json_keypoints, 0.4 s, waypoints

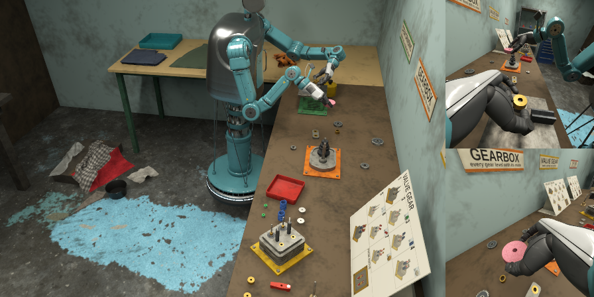R 518 -302 195, 63 31 -71, 43 -90 -1, 34, tips 15 13 124, 14 79 125, 6 45 62. L 446 -9 155, -71 -28 -64, -37 93 0, 27, tips 17 -18 107, 17 -75 108, 6 -44 73. Base. Camera 458 -1973 1086, -23 78 -58, 97 24 -5
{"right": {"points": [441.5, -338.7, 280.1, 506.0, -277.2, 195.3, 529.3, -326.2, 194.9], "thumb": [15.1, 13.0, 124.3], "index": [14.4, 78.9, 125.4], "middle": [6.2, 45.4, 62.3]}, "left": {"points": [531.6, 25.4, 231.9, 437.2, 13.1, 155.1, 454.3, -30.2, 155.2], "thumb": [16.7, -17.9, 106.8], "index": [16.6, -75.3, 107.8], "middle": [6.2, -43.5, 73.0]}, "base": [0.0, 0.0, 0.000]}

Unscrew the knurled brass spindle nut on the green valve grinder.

{"right": {"points": [441.1, -338.9, 280.5, 508.8, -284.1, 195.6, 525.7, -319.6, 195.3], "thumb": [16.8, 31.9, 121.4], "index": [16.5, 59.2, 121.5], "middle": [6.2, 45.0, 62.6]}, "left": {"points": [528.2, 26.5, 229.4, 436.0, 9.9, 152.0, 449.9, -24.7, 151.8], "thumb": [16.7, -22.8, 106.8], "index": [17.7, -66.2, 107.8], "middle": [6.2, -43.5, 74.0]}}
